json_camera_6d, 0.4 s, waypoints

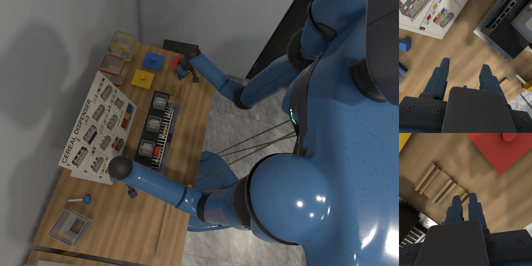R -97 -304 1282, -29 22 93, 72 -59 37, 14. L -297 162 954, -23 24 94, 94 -21 28, 51. Base. Camera 1179, 18 -35 -92
{"right": {"position": [-0.097, -0.304, 1.282], "rotation": [-0.629, -0.777, -0.016, 0.720, -0.590, 0.366], "gripper": 0.014}, "left": {"position": [-0.297, 0.162, 0.954], "rotation": [-0.263, -0.948, 0.180, 0.937, -0.207, 0.280], "gripper": 0.051}, "base": [0.000, 0.000, 0.000]}

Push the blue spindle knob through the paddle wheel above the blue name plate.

{"right": {"position": [-0.097, -0.304, 1.283], "rotation": [-0.629, -0.777, -0.016, 0.720, -0.590, 0.366], "gripper": 0.014}, "left": {"position": [-0.391, 0.221, 0.974], "rotation": [-0.837, -0.522, -0.165, 0.425, -0.810, 0.404], "gripper": 0.051}, "base": [0.000, 0.000, 0.000]}
